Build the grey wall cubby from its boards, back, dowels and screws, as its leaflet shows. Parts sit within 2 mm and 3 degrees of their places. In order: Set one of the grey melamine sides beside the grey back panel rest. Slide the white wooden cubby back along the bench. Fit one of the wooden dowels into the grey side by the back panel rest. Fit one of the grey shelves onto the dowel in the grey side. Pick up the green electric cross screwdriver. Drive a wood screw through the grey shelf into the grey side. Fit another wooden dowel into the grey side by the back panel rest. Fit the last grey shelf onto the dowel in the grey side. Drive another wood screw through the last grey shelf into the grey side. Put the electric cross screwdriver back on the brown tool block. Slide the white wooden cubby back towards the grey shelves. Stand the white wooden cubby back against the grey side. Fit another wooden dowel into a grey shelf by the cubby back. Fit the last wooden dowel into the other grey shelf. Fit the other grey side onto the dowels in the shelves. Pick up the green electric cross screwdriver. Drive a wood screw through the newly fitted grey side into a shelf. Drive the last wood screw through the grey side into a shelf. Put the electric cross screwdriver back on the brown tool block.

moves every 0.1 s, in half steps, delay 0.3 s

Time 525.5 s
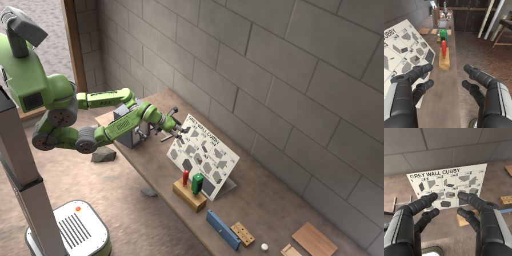C542 R508787560560571537552500415037t518473647i518526647m482527647r482474647e403778524 L471818581559545433425500434059t519538647i518462647m482462647r482538647e359785604

R494498500 L495500503
L495500503
hold
hold
hold
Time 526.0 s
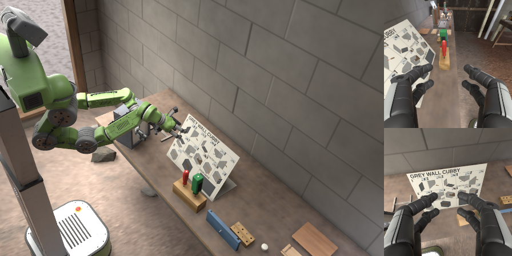C542 R508787560560571537552500415037t518473647i518526647m482527647r482474647e403778524 L471818581559545433425500434059t519538647i518462647m482462647r482538647e359785604

B501499500
B501494500
R497498500 B502485500
B503475500
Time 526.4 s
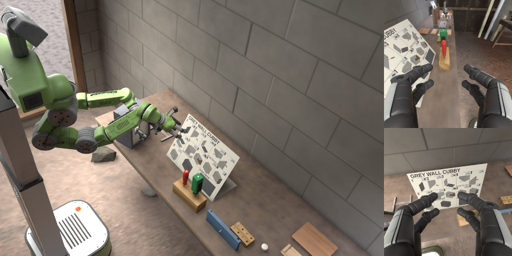C542 R508787560560571537552500415037t518473647i518526647m482527647r482474647e403778524 L471818582559545433425500434059t519538647i518462647m482462647r482538647e359786604

B504466500
B505458500
B506452500
B507447500
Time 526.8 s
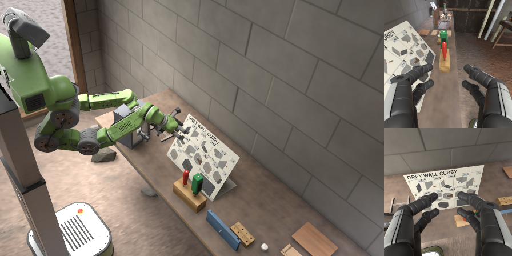C542 R513786556560571536552499415037t518473647i518526647m482527647r482474647e408778520 L475818578559545433425500434059t519538647i518462647m482462647r482538647e363786600

B507445500
B507444500
B507444500
B507446500
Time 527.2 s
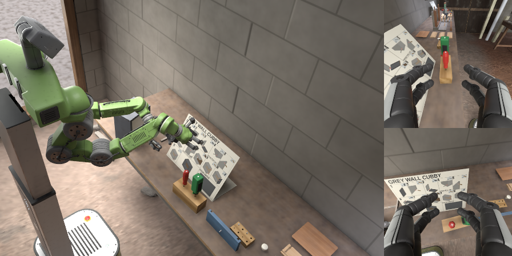C542 R530787541560571537552500415037t518473647i518526647m482527647r482474647e423778506 L493818562559545433425500434059t519538647i518462647m482462647r482538647e379785587

B506450500
B506455500
L495498503500500500500 B505462500
B504470500
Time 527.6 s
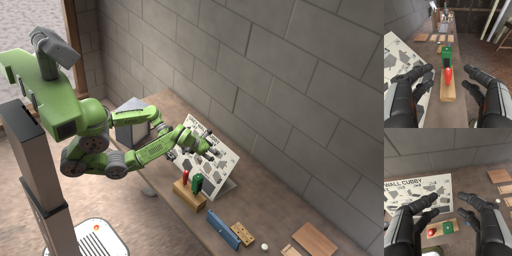C542 R549787524560571537552500415037t518473647i518526647m482527647r482474647e442778490 L511818546559545433425500434059t519538647i518462647m482462647r482538647e397785570

B502479500
L492496503 B501488500
hold
hold
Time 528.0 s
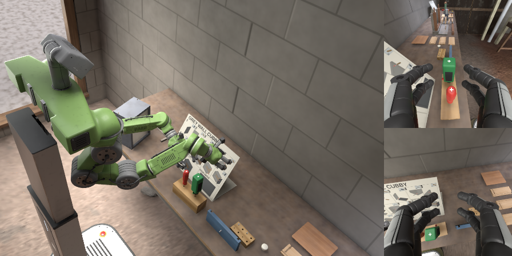C542 R561787514560571537552500415037t518473647i518526647m482527647r482474647e454778479 L524819535559546433425500434059t519538647i518462647m482462647r482538647e410785559

hold
hold
hold
hold
